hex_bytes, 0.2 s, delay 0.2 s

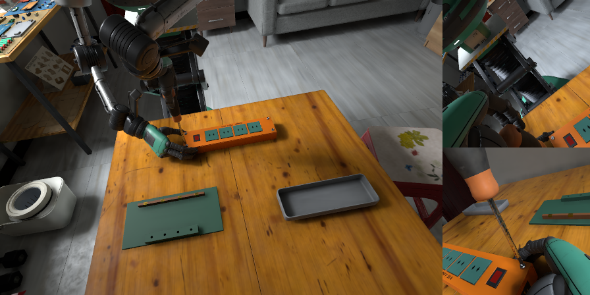R -159 533 476, 78 55 31, 36 0 -93, 68, tips 15 6 124, 23 90 125, 7 89 125, -10 43 56, -22 42 51. L -157 335 448, -4 100 5, 12 5 -99, 24, tips 15 -27 124, 23 -66 125, 6 -67 126, -10 -43 56, -21 -38 54. Base. Camera 1237, -8 77 64, 99 10 0

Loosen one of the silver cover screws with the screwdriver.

8008008008008008007178008008008008008008008008008008008008008008007FD7F8829800800800E6E800800800800800800800800800800800800800800800800800800
